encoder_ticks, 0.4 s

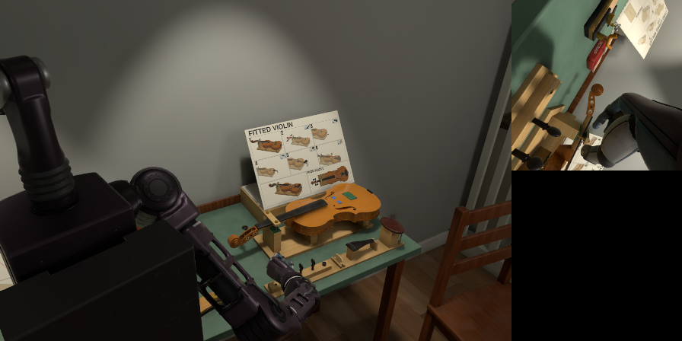R joints -48 11 52 77 -23 46 -22, 97 -548 93, 50 -83 -24, 86 50 6, 16, tips 12 20 104, 13 59 105, 5 37 63, -9 34 55, -18 33 50. Torso joints 805. Base. Camera -533 97 903, 66 -57 -49, -66 -75 -1
1499,2176,2635,2928,1792,2574,1795,16,12,20,104,13,59,105,5,37,63,-9,34,55,-18,33,50,805,0,0,2048

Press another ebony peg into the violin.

1557,2263,2606,2686,1808,2755,1796,15,12,20,104,13,60,105,5,36,62,-9,34,55,-18,33,49,805,0,0,2048
